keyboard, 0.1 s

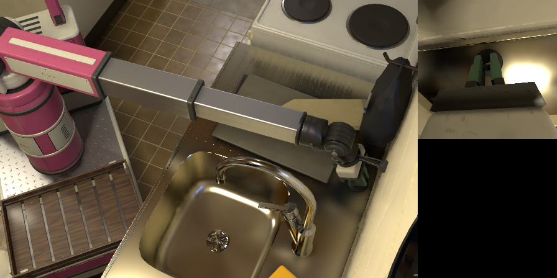R 346 1362 712, 42 89 -17, -38 0 -93, 14. Camera 2163, -5 85 53, 100 6 0

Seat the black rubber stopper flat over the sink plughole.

> x12
